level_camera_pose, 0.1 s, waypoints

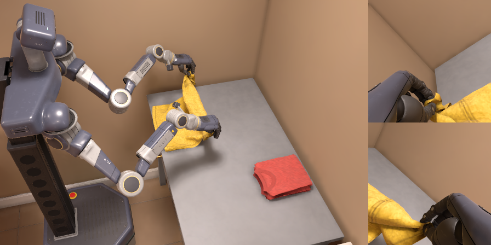R 125 1188 1060, 26 96 11, 88 -29 38, 0, tips 17 47 121, 27 55 126, 3 50 125, -12 47 122, -27 49 110. L 29 1187 1456, 27 96 10, -89 28 -35, 0, tips 16 -46 121, 20 -61 126, 5 -57 125, -13 -52 122, -27 -54 109. Base. Camera 2180, 0 73 68, 100 0 0
R531797515526596511588471538000t500500500i500500500m500500500r500500500l500500500 L507797614527596510411528465000t500500500i500500500m500500500r500500500l500500500 B500500500

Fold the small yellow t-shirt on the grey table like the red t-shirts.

R537802517529595513587468538000t501521489i492482491m501494497r500501500l499501500 L513802615525596510410526465000t502480490i500518493m500508496r500499500 B500499500
